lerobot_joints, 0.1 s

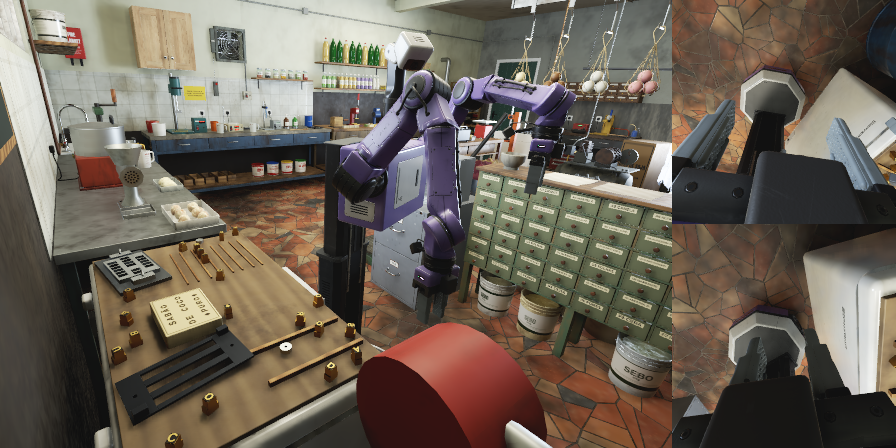R joints 150 -9 -27 129 49 -38 -21, 371 -368 80, 0 -1 -100, -39 -92 1, 41. L joints 152 -6 40 71 17 -99 70, 489 -14 338, 0 0 -100, 0 -100 0, 94. Torso joints 756. Base. Camera 578 -1076 562, -53 77 -36, 82 57 3
{"right_j1.pos": 149.6, "right_j2.pos": -9.1, "right_j3.pos": -26.7, "right_j4.pos": 128.7, "right_j5.pos": 49.2, "right_j6.pos": -38.2, "right_j7.pos": -21.4, "right_grip.pos": 43, "left_j1.pos": 151.5, "left_j2.pos": -6.3, "left_j3.pos": 39.5, "left_j4.pos": 71.4, "left_j5.pos": 17.2, "left_j6.pos": -99.4, "left_j7.pos": 70.3, "left_grip.pos": 100, "t1.pos": 755.6, "forward.pos": 0.0, "left.pos": 0.0, "turn_left.pos": 0.0}

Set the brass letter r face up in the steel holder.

{"right_j1.pos": 149.6, "right_j2.pos": -9.0, "right_j3.pos": -26.8, "right_j4.pos": 128.7, "right_j5.pos": 49.2, "right_j6.pos": -38.2, "right_j7.pos": -21.5, "right_grip.pos": 43, "left_j1.pos": 151.6, "left_j2.pos": -6.4, "left_j3.pos": 39.5, "left_j4.pos": 71.4, "left_j5.pos": 17.2, "left_j6.pos": -99.4, "left_j7.pos": 70.3, "left_grip.pos": 100, "t1.pos": 755.6, "forward.pos": 0.0, "left.pos": 0.0, "turn_left.pos": -0.2}
